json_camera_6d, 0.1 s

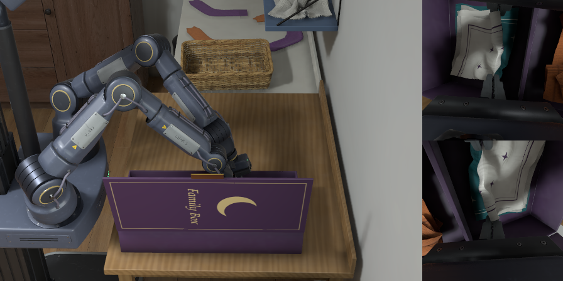R 93 235 1859, 38 83 41, 92 -29 -27, 2. L 99 162 1963, 38 83 41, -92 29 27, 3. Base. Camera 1382, -2 -79 -61
{"right": {"position": [0.093, 0.235, 1.859], "rotation": [0.105, -0.479, 0.871, 0.919, -0.287, -0.269], "gripper": 0.002}, "left": {"position": [0.099, 0.162, 1.963], "rotation": [-0.103, 0.480, -0.871, -0.918, 0.292, 0.270], "gripper": 0.003}, "base": [0.000, 0.000, 0.000]}

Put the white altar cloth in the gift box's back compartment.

{"right": {"position": [0.092, 0.238, 1.862], "rotation": [0.105, -0.479, 0.872, 0.920, -0.287, -0.268], "gripper": 0.000}, "left": {"position": [0.097, 0.165, 1.964], "rotation": [-0.102, 0.476, -0.873, -0.921, 0.286, 0.264], "gripper": 0.003}, "base": [0.000, 0.000, 0.000]}
